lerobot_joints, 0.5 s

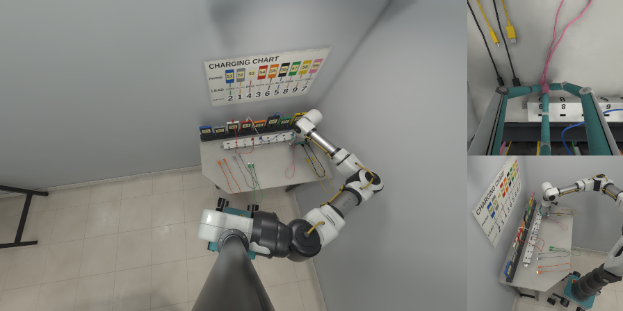R joints 71 50 -84 98 76 -82 -32, 593 -281 39, 0 0 -100, 17 99 0, 14, tips 0 -13 198, 13 7 199, -10 7 198. Torso joints 431. Base. Camera 38 2 1081, 35 8 -93, 20 -98 -1
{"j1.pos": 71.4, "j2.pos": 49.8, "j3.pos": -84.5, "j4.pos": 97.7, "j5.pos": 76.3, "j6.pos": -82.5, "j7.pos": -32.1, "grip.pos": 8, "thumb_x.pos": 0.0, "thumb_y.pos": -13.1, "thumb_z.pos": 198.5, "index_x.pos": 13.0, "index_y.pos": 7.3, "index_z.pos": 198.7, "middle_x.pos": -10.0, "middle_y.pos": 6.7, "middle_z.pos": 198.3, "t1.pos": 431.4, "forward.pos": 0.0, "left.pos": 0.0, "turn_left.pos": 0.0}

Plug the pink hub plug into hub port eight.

{"j1.pos": 71.6, "j2.pos": 48.7, "j3.pos": -84.4, "j4.pos": 96.4, "j5.pos": 76.3, "j6.pos": -82.7, "j7.pos": -32.3, "grip.pos": 0, "thumb_x.pos": 0.0, "thumb_y.pos": -9.1, "thumb_z.pos": 197.4, "index_x.pos": 8.0, "index_y.pos": 1.4, "index_z.pos": 196.7, "middle_x.pos": -11.0, "middle_y.pos": 5.7, "middle_z.pos": 198.3, "t1.pos": 431.3, "forward.pos": 0.0, "left.pos": 0.1, "turn_left.pos": 0.0}
